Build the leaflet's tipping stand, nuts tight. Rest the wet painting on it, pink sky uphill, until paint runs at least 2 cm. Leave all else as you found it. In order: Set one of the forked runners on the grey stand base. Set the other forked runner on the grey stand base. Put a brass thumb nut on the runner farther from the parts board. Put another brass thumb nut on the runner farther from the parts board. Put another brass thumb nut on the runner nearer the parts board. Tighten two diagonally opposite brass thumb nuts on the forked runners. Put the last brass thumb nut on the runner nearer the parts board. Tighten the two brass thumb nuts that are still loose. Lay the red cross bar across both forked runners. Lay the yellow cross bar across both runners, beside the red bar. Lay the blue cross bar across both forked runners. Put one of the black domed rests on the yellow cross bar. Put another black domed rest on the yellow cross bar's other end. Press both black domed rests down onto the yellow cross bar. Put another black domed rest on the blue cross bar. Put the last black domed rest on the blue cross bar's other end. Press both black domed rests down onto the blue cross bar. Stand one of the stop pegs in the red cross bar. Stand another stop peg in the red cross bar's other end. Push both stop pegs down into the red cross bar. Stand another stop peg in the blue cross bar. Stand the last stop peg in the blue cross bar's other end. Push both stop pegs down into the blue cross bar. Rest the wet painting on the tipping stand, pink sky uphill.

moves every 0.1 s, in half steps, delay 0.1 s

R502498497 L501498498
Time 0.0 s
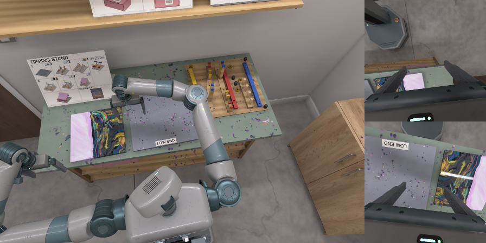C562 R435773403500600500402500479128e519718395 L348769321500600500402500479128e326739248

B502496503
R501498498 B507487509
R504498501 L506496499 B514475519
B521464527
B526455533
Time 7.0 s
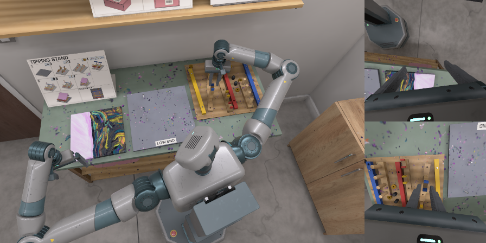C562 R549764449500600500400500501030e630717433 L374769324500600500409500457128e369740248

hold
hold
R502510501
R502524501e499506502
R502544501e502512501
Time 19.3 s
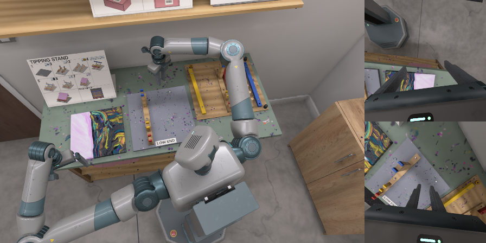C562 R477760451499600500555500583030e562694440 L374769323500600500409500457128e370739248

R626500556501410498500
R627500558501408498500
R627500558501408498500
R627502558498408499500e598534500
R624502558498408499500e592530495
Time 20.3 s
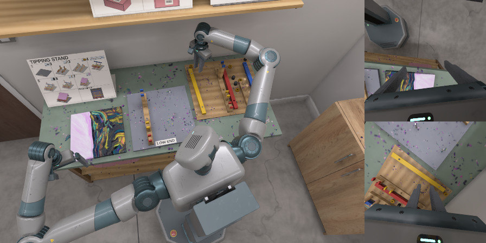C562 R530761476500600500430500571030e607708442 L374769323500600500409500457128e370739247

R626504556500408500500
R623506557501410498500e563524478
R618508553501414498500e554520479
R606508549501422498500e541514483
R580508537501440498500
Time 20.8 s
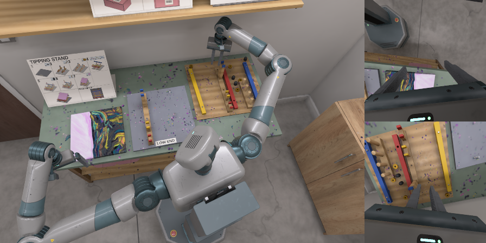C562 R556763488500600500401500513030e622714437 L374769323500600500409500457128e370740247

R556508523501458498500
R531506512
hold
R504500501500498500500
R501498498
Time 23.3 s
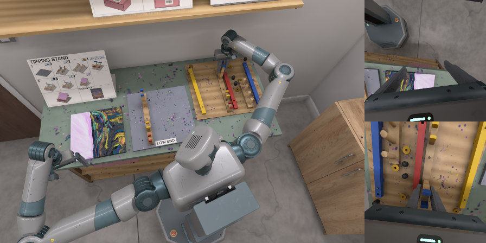C562 R567788494500600500402500483030e629726436 L374769324500600500409500457128e370740247

hold
hold
R501498498502498501470
hold
hold
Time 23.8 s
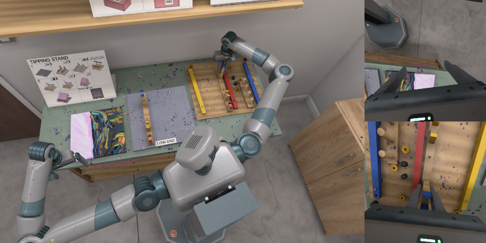C562 R567790494500600500402500482017e629727435 L374769323500600500409500457128e370740247

R501498498500500500500
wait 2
R501484498e497490500
R501468498e494480501
R501442498
R501424498
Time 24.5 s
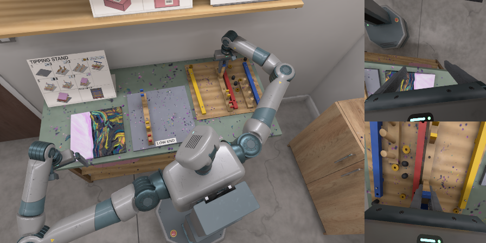C562 R567787494500600500402500482018e630726435 L374769324500600500409500458128e370739247

R501424498
R501440498
R501464498
hold
hold
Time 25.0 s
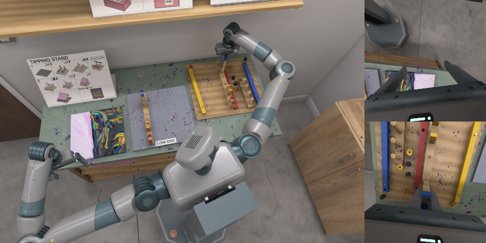C562 R567775494500600500402500482018e628720435 L374769323500600500409500457128e370740247

hold
R493492492
R482488484
R460486470
R439488455
R416490443
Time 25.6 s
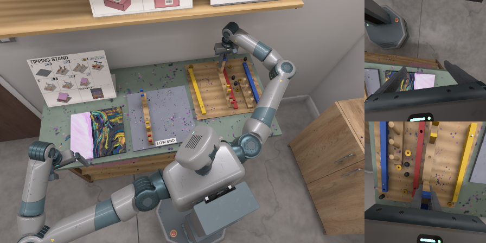C562 R564773492500600500402500482018e627720436 L374769324500600500409500457128e370739247

R400492433e454484520
R394494428e449482521
R393496425e443480522
R393500425
R395500427
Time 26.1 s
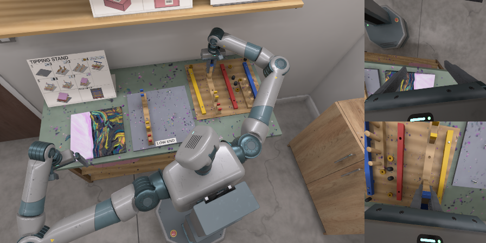C562 R544772479500600501402500482018e619717439 L374769323500600500409500457128e370739247

R395502427
R395502427
R401504432
R414504439e427490517
R435506453e443494512
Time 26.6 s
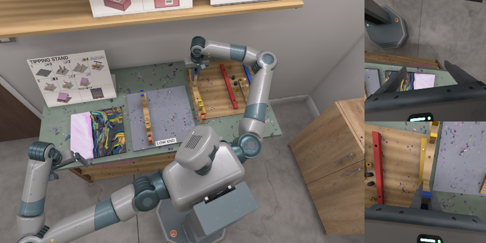C562 R521773463500600501402500482018e603714444 L374769323500600500409500457128e370739247

R459506468e460494507
R479504484
R493500492
R500498497
hold
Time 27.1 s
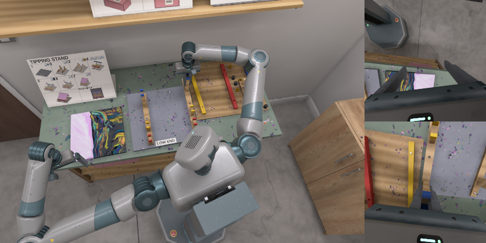C562 R511775457500600500402500482018e595713446 L374769323500600500409500458128e370740248

hold
hold
hold
R504498501
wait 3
B500499501
B498495510
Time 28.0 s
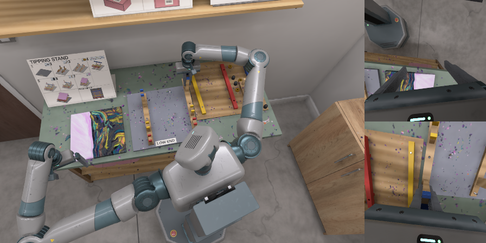C562 R511775457500600500402500482018e595713446 L374769323500600500409500457128e370740247

B494486527
B491477545
B489471556
B488469558
B489471553
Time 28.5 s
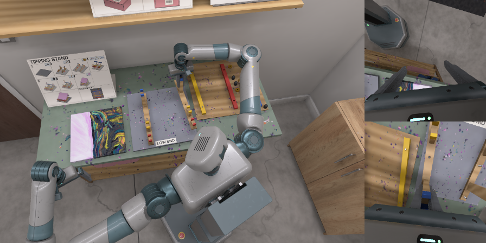C562 R500775454500600500405500468018e587713454 L384769302500600500417500445128e387740229

B492478542
B495488526
hold
hold
hold
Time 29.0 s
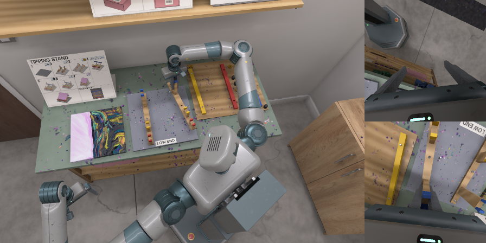C562 R493775451500600500409500458018e577713461 L393769287500600500423500436128e408740212

hold
hold
hold
hold
hold
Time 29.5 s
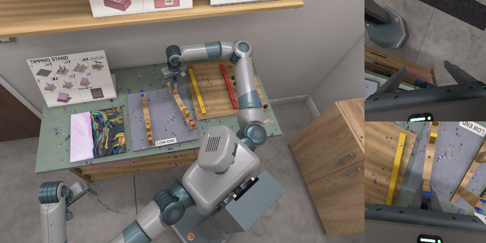C562 R493775451500600500409500458018e577713461 L393769287500600500423500436128e408740212

R510496500500502500500
R521494499500506500500
R541496499500514500500
R560502498497522500500
R572508498497526500500
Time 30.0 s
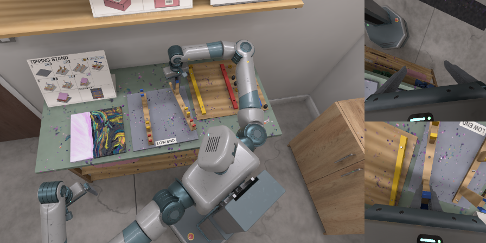C562 R496774451500600501407500463018e580713461 L393769287500600500423500436128e408740212

R572510498498526499500
R558512497498520499500
R540510498498514499500
hold
R510502497498504499500
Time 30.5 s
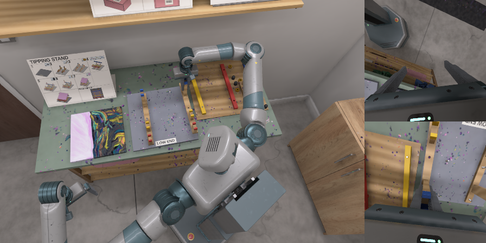C562 R508777451500600500403500478018e592715461 L393769287500600500423500436128e408740212

hold
R504498498
hold
hold
R491498498
R476498495
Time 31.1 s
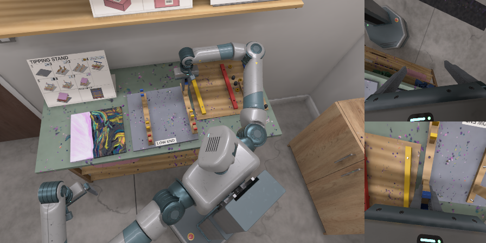C562 R509777450500600500402500479018e593715461 L393769287500600500423500436128e408740212

R453500489
R434502484e432492500
R420504479e418490498
R417504479
R433504482
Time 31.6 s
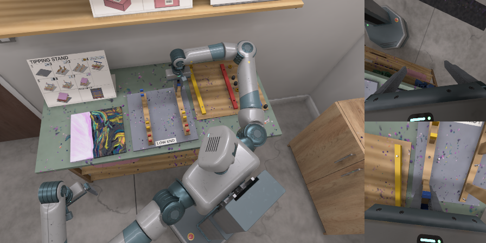C562 R496778448500600500402500479018e582714461 L393769287500600500423500436128e408740213

R454508487
R476510495
R491512498
R500508500499500502500
R502504501
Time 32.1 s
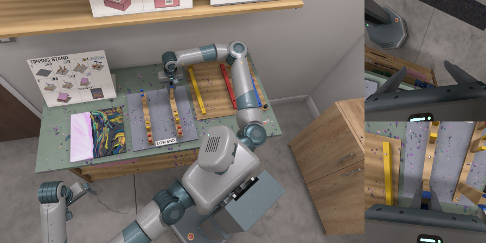C562 R488781446500600500402500479018e572715461 L393769287500600500423500436128e408740213

R501500498
R500500497
R502500497
R505502496
R507502498
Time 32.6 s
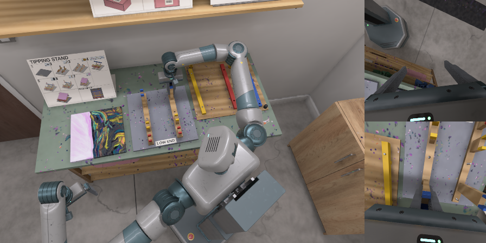C562 R488781446500600500402500479018e572715461 L393769287500600500423500436128e408740213

R507504500
R503508502
R502512501
R502520501
R502524501
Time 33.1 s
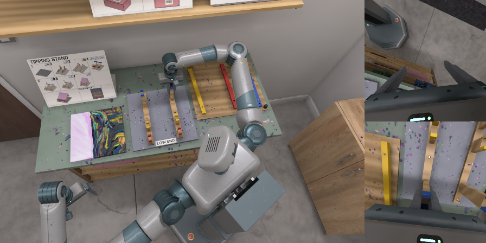C562 R488783446500600499402500479018e572716461 L393769287500600500423500436128e408740213

R502526501
R502522501
R503514500
hold
hold
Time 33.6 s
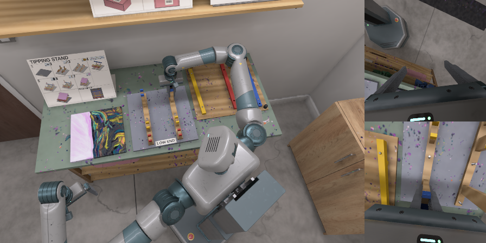C562 R488788446500600499402500479018e572719462 L393769287500600500423500436128e408740213

hold
R502500501500500500512
hold
hold
hold
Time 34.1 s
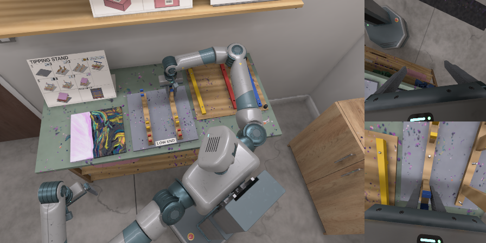C562 R488788446500600500402500479030e572719462 L393769287500600500423500436128e408740213

R504496498
R503486500
R503472500
R503454500
R503440500e498466493
R503432500
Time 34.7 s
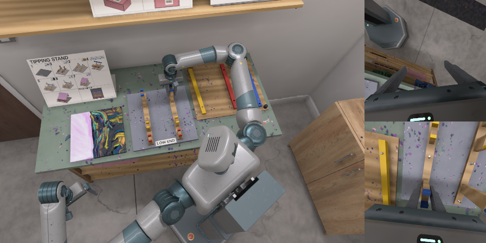C562 R488784446500600500402500479030e572717461 L393769287500600500423500436128e408740213

R503430500
R503430500
R503430500
R503434500
R507440500
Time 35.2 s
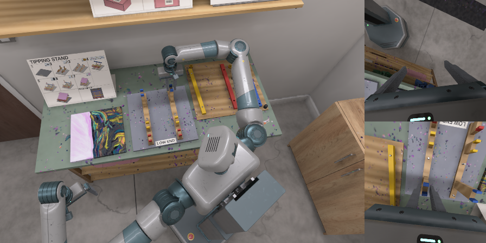C562 R488770446500600500402500479030e572710460 L393769287500600500423500436128e408740212

R525458504500508500500
R548476509502518501500
R582496518500530500500e578498504
R609508523500540500500e605506505
R626516526500548500500e623512501
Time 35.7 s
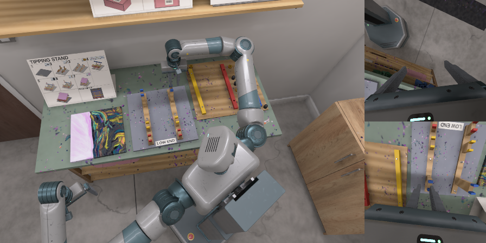C562 R495762447500600500401500487030e579706459 L393769287500600500423500436128e408740213

R633524527500552500508
R636530526500552500500
R636532529498552499500
R636534529498552499500
R635536528498552499500e626542471
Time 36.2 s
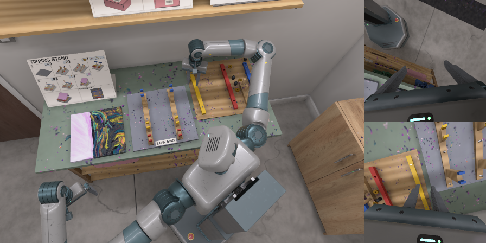C562 R522767453499600500403499524038e607711458 L393769287500600500423500436128e408740212

R633540527500550500500e625542462
R633540527500550500500e623546456
R633544527501550498500e616550451
R632544526500550497500e613554445
R630546527500550497500e606556441
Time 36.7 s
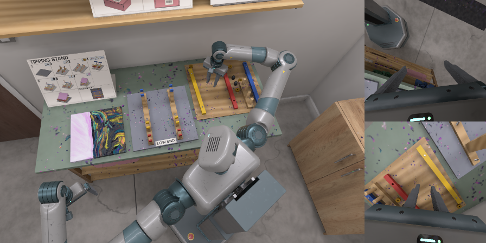C562 R550776459499600500419499559038e635721449 L393769287500600500423500436128e408739212

R630548527500550500500e600552433
R629550526500550500500
R626550526501548498500
R620552524501546498500
R609550523501540498500
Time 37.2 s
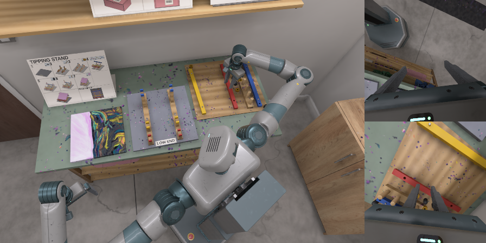C562 R578786465499600500446499584038e657733435 L393769287500600500423500436128e408740213

R582542515501532498500
R554532509501520498500
R528518504
R512508501500504500500
hold
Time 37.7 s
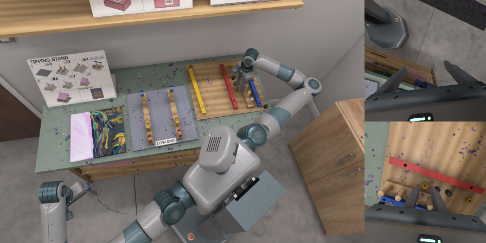C562 R594795469500600500465499594038e666739424 L393769287500600500423500436128e408739213

hold
R501498498
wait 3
R498498499
R497498498
hold
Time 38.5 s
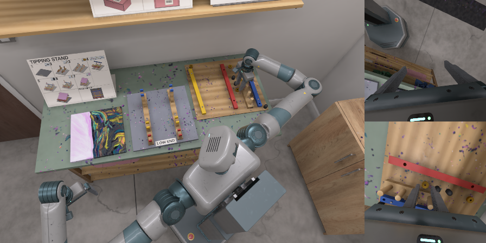C562 R595796469500600500466500594038e667739424 L393769287500600500423500436128e408739213

hold
hold
R501504498
R501512498
R500526497
R501536496
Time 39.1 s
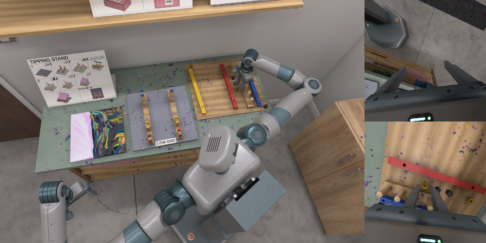C562 R594797469500600500466500594038e666739424 L393769287500600500423500436128e408739213

R500534497
R501526498
R501514498500500500500
R501506498
hold
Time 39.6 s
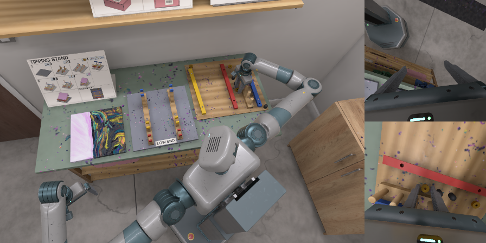C562 R594803468500600500466500594038e667739424 L393769287500600500423500436128e408739213

R500498500500500500462
R501498498
hold
hold
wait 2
R501486498
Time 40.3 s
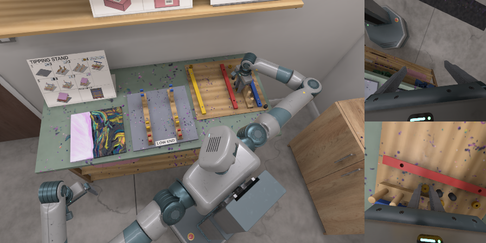C562 R594803468500600500466500594025e667739424 L393769287500600500423500436128e408739213

R501472498
R501454498
R500442500
R493436500
R482436497
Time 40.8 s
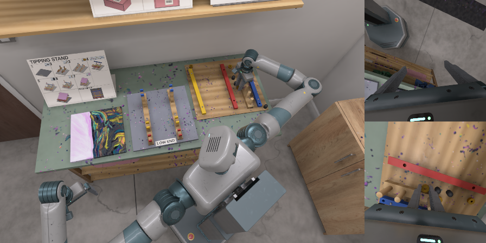C562 R594795468500600500466500594025e666739424 L393769287500600500423500436128e408739213

R455436493
R425434490
R399436488500502500500
R384438487e415448574
R377444486500502500500e408444573
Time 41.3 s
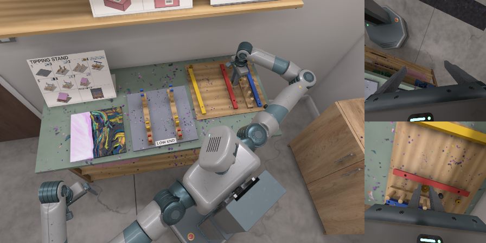C562 R580782467500600500467500594025e658734433 L393769287500600500423500436128e408739213

R375446485e402438568
R374452484
R371454484
R369458483499502502500
R368462484
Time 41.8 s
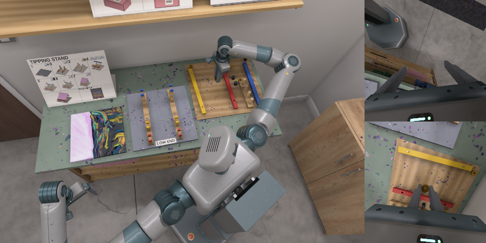C562 R553771464501600500467500594025e637721448 L393769287500600500423500436128e408740213

R368466484
R368470484502502501500e376452533
R367474483e374454526
R367476483502502501500e371458520
R365480485e368466514
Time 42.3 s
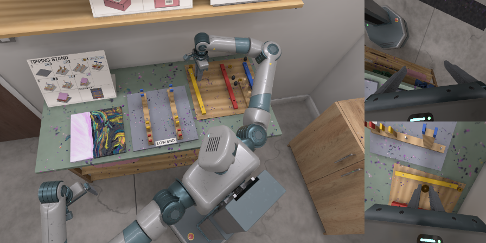C562 R524765461501600500469500595025e610711457 L393769287500600500423500436128e408740213

R365484485500502503500
R365488485
R367492483
R367496483502502501500
R365500485
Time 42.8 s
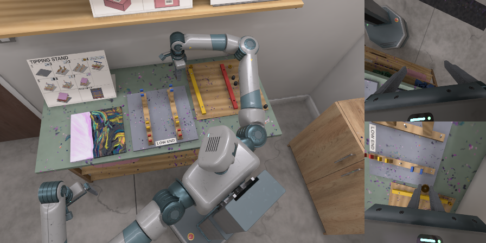C562 R495762458501600500470501595025e582705459 L393769287500600500423500436128e408740213

R367506486e364494476
R367512486
R371524487500502503500
R377540486
R387562489
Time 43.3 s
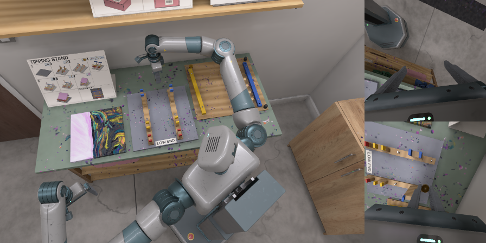C562 R465765455501600500471501596025e553704454 L393769287500600500423500436128e408739212

R402580490
R429596494
R454600495
R478582499
R493558500
